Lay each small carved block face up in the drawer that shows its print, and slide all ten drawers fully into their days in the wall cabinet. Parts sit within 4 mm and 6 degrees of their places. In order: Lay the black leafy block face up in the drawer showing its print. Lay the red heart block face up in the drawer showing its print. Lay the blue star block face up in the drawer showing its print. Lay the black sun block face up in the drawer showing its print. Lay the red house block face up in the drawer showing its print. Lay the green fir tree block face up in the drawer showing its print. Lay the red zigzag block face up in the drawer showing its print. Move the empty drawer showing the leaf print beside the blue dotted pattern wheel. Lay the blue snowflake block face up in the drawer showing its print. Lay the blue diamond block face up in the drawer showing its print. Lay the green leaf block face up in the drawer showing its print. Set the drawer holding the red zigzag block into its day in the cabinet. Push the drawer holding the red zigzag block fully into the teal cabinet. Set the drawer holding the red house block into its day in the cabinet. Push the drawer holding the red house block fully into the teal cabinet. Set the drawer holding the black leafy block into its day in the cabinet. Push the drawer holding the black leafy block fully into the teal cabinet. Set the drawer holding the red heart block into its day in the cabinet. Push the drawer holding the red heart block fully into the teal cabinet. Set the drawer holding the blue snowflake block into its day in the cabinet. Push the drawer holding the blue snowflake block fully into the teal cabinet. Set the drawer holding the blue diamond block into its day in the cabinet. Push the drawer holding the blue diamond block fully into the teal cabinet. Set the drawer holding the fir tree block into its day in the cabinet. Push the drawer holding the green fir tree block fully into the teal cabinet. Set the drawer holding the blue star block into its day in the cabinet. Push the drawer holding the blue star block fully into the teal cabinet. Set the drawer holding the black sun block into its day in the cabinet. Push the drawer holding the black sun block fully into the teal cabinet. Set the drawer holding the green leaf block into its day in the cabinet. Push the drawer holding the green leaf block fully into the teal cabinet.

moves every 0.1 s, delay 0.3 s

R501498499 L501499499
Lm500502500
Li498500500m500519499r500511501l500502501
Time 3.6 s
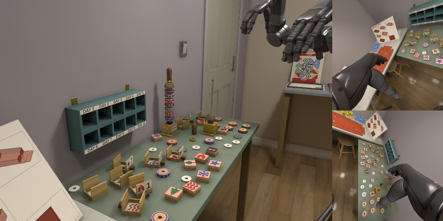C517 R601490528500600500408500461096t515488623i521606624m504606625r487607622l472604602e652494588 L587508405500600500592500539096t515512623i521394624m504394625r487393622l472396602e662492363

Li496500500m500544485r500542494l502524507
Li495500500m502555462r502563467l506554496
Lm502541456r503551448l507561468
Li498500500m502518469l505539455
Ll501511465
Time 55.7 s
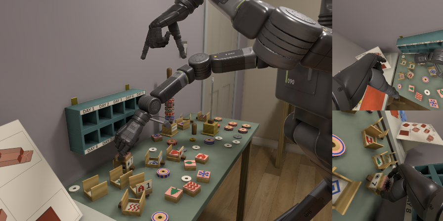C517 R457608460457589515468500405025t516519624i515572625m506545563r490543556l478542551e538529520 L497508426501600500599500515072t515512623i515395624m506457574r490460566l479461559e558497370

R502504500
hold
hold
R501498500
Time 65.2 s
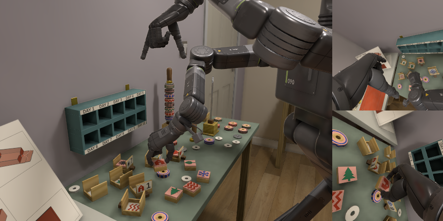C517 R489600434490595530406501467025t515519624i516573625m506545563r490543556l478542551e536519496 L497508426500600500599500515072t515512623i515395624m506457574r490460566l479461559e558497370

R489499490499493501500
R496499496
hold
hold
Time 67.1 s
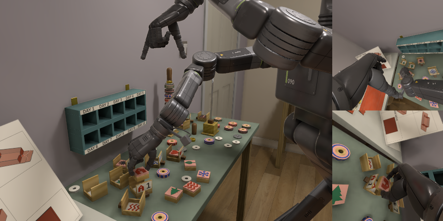C517 R477601423483595527415500447025t515519624i516573625m506545563r490543556l478542551e538524489 L497508426501600500599500515072t515512623i515395624m506457574r490460566l479461559e558497370

R500515501e504518498
R501510501e503516501
R501504501
hold
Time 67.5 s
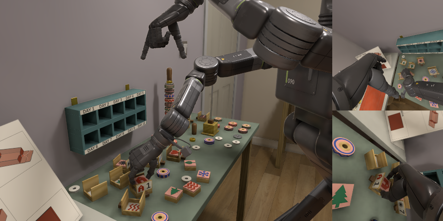C517 R477610423483595527415500447025t515519624i516573625m506545563r490543556l478542551e539530487 L497508426501600500599499515072t515512623i515395624m506457574r490460566l479461559e558497370

hold
hold
hold
hold
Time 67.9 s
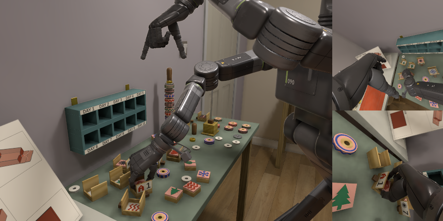C517 R477612423483595527415500447025t515519624i516573625m506545563r490543556l478542551e540533487 L497508426500600500599500515072t515512623i515395624m506457574r490460566l479461559e558497370

R501499501t501507499i500493499
R501500501t501500500i500499500e502506501
Rt500499500i500501500e502507502
R501498501t500499500i501502500
R501496501t499498500i500502500
R501493500t499497500i500502500
R501485500t500495500i500505500m500499504r500499504l500499503
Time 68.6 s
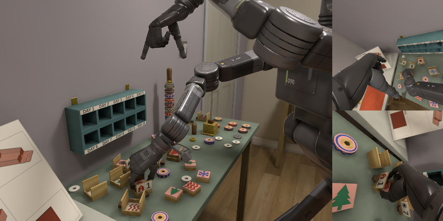C517 R477613423483595527415500447027t516518625i515575625m506545563r490543556l478542551e540534488 L497508426500600500599500515072t515512623i515395624m506457574r490460566l479461559e558497370

R502476501500501500500t500496500i500505500m500498507
R507472502500506500500m500499508r500498507l501498506
R514474502500512500500m500500506
R519484501500516500500m500501504r500501503l500500503
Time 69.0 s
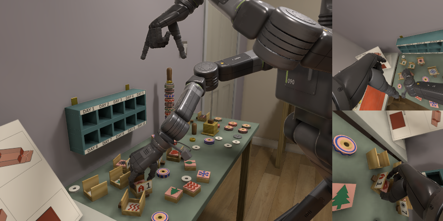C517 R477609423483595527415500447033t515514625i516579625m506544565r490542558l478541552e539531490 L497508426501600500599499515072t515512623i515395624m506457574r490460566l479461559e558497370

R521493502500518500500m500500503r500500502l500500502
R522500502500519500500m500500502r500500502l500500502
R522502502500519500500e505510490
R521502502500519500500r500499501e506515490
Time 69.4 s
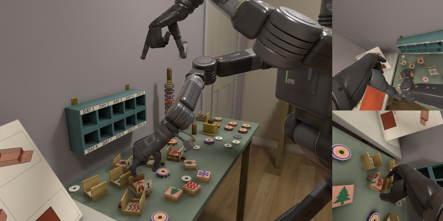C517 R483601424487595529408499462035t515512625i515581625m506544573r490541563l478540557e538528489 L497508426500600500599500515072t515512623i515395624m506457574r490460566l479461559e558497370

R521502503500519500500r500499501e507518491
R521502503500519500500e508520491
R521502503500518500500e508519490
R521502503501518499500e509518489
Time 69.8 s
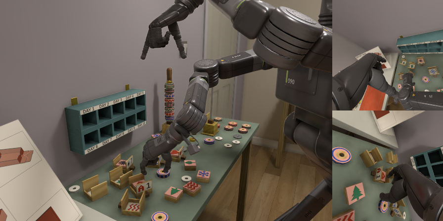C517 R491602425496595531401499488035t515512625i515581625m506543574r490540566l478539559e540533486 L497508426501600500599499515072t515512623i515395624m506457574r490460566l479461559e558497370

R521502503500519499500
R521502503500519500500
R521501503500519500500
R521502503500518500500
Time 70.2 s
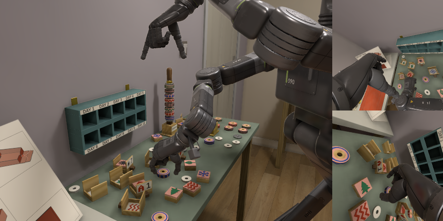C517 R500603425504595531401500514035t515512625i515581625m506543574r490540566l478539559e544540482 L497508426501600500599499515072t515512623i515395624m506457574r490460566l479461559e558497370

R519502504500517500500e505504489
R516501503500514500500e503499491
R510500502501509500500e503500493
R505499501500504500500
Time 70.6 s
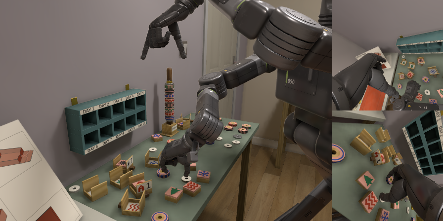C517 R509604426512595528408500539035t515512625i515581625m506543574r490540566l478539559e546543478 L497508426500600500599500515072t515512623i515395624m506457574r490460566l479461559e558497370

hold
R501499501
hold
hold
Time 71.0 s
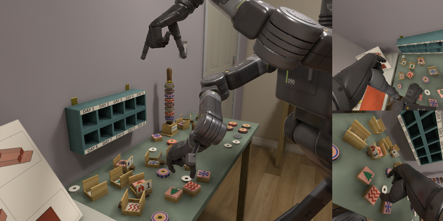C517 R512604427515595527413500549035t515512625i515581625m506543574r490540566l478539559e547543477 L497508426501600500599499515072t515512623i515395624m506457574r490460566l479461559e558497370

B503503500
B511512500
B520523500
B524527499
B521523499
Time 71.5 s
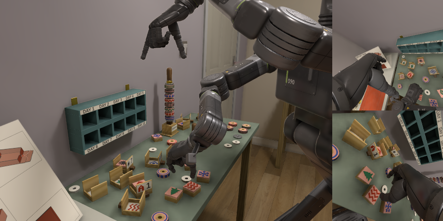C517 R512604426515595527413500549035t515512625i515581625m506543574r490540566l478539559e545543474 L497508426500600500599500515072t515512623i515395624m506457574r490460566l479461559e556497368

B512513500
hold
hold
hold
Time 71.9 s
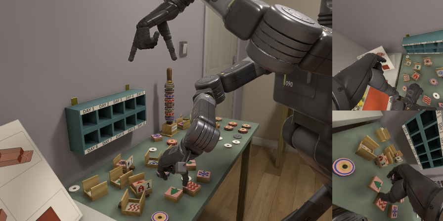C517 R503605413515595527413500549035t515512625i515581625m506543574r490540566l478539559e538543464 L487509411501600501599499515072t515512623i515394624m506457574r490460566l479461559e549497357

hold
hold
hold
hold
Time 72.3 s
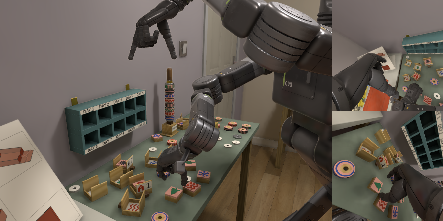C517 R504604416515595526413500549035t515512625i515581625m506543574r490540566l478539559e538543465 L490507416500600499599500514072t515512623i515394624m506457574r490460566l479461559e549497358

hold
hold
hold
R501499500
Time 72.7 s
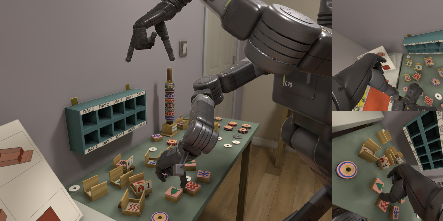C517 R504605414515595527413500549035t515512625i515581625m506543574r490540566l478539559e538543464 L489509413501600500599499515072t515512623i515394624m506457574r490460566l479461559e549497357

R502499500
hold
hold
hold
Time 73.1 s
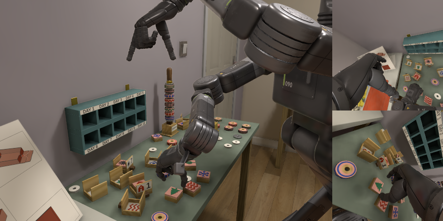C517 R504605414515595527413500549035t515512625i515581625m506543574r490540566l478539559e538543464 L489508414500600500599500515072t515512623i515394624m506457574r490460566l479461559e549497357

R501507501500501500500
R502515501
R502522501
R501522501
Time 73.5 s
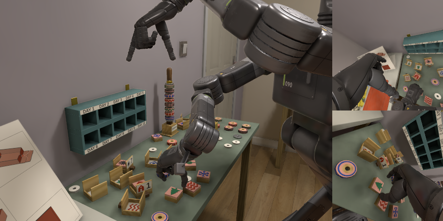C517 R504605414515595527413500550035t515512625i515581625m506543574r490540566l478539559e539544464 L489508414500600500599500515072t515512623i515394624m506457574r490460566l479461559e549497357

R501518500
R501510500
R501504501
hold
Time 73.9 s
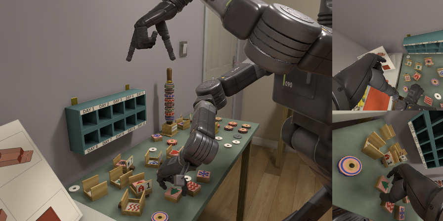C517 R504614414516595527413500550035t515512625i515581625m506543574r490540566l478539559e541548462 L489508413501600500599499515072t515512623i515394624m506457574r490460566l479461559e549497357

hold
hold
Rt500503500i500497500
Rt500508500i500495500
Rt500505500
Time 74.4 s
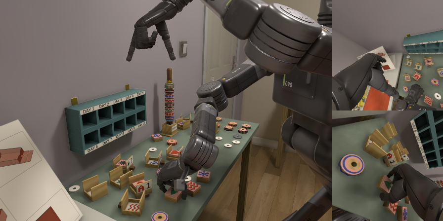C517 R504616414515595527413500550035t515512625i515581625m506543574r490540566l478539559e542549462 L489508414500600500599500515072t515512623i515394624m506457574r490460566l479461559e549497357

Rt500504500i500495500
Rt500504500i500495500
hold
Rt500502499
Rt501507499i501492499m500500498r500500498l501500499
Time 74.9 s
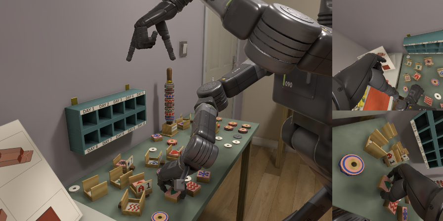C517 R504616414515595527413500550026t515518625i515575626m506543574r490540566l478539559e542548462 L489508414500600500599500515072t515512623i515394624m506457574r490460566l479461559e549497357

Rt501513497i501487497m500500497r500500497l501500497
Rt501514497i501486497m500500497
R501497500t501516497i501485497m500500497r500500497l501500497
R501485500m500500497r500500497
R500472501500499500500m500500497l500500498
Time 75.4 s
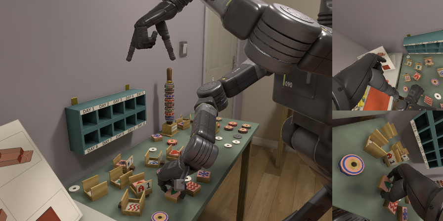C517 R504616414515595527413500550024t515519624i515573625m506543572r490540564l479539557e542548462 L489508413500600500599499515072t515512623i515394624m506457574r490460566l479461559e549497357

R496464503500494500500m500500497r500500497l500500498
R492464505500488500500e484479517
R488475507500484500500m500500497r500501497l500501498
R486488507500482499500
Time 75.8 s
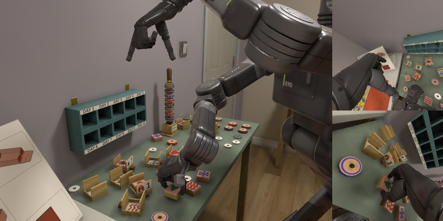C517 R504609414515595527413500549024t515520624i515573625m506543568r490540561l479540555e539545465 L489508413500600500599499515072t515512623i515394624m506457574r490460566l479461559e549497357

R485496507500480499500t500515497m500500497l500501498
R485497507500480500500m500501498r499501499
R485498507500480500500
R485499507500480500500
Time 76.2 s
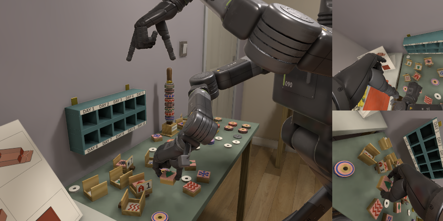C517 R499600417509595530404501528024t515520624i515573625m506544565r491540558l479540552e534539473 L489508414500600500599500515072t515512623i515394624m506457574r490460566l479461559e549497357

R485499508499480500500m500501499r500501499l500501499e493491523
R485498508499480500500
R484498508500480500500
R483498509500480500500
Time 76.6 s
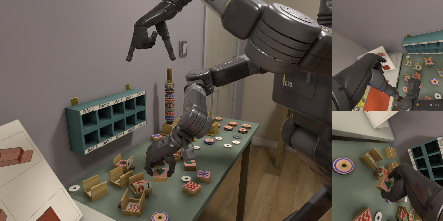C517 R492600419501595531400501500024t515520624i515573625m506544563r490541557l478541551e531537482 L489508414501600500599499515072t515512623i515394624m506457574r490460566l479461559e549497357

R482498510499480501500
R481498511499480500500
R479499512500480500500
R476498513500481500500
